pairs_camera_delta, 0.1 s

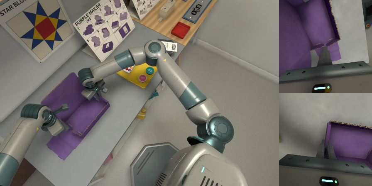R -253 30 951, -3 40 91, -57 75 -35, 9. L -383 182 792, -1 41 91, 68 67 -29, 0. Base. Camera 911, 1 -41 -91

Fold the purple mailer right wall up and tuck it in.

R: position x=+0 y=+3 z=+3 rotation rx=-0.5 ry=+0.4 rz=-0.2 grip=-9 | L: position x=-23 y=+30 z=-7 rotation rx=-0.3 ry=+7.8 rz=+17.3 | base forward=+0 left=+0 turn_left=+0.0
